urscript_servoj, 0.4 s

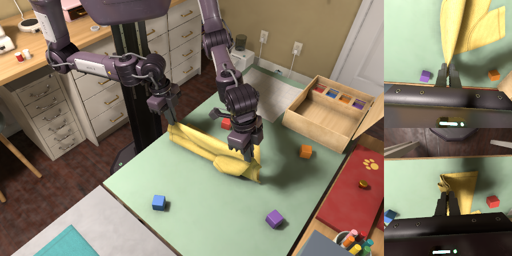R joints -8 7 -43 111 -23 -87 32, 314 54 99, 15 18 -97, -56 82 7, 4. L joints 18 9 -18 86 10 -95 39, 559 216 123, 15 18 -97, -57 82 7, 5. Torso joints 855. Base. Camera 978 -103 759, -66 23 -72, 33 94 -1
servoj([-0.1336, 0.1145, -0.7472, 1.9309, -0.4052, -1.5184, 0.5665]) # right
rq_move(245) # right
servoj([0.3148, 0.1526, -0.3099, 1.4959, 0.1827, -1.6600, 0.6809]) # left
rq_move(244) # left
set_torso([0.855])
set_base([0.000, 0.000, 0.0000])

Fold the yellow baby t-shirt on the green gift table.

servoj([-0.1837, 0.0767, -0.6482, 1.8972, -0.4275, -1.4873, 0.5066]) # right
rq_move(241) # right
servoj([0.3777, 0.1186, -0.3613, 1.3451, 0.1802, -1.6161, 0.7003]) # left
rq_move(239) # left
set_base([0.000, 0.000, 0.0001])
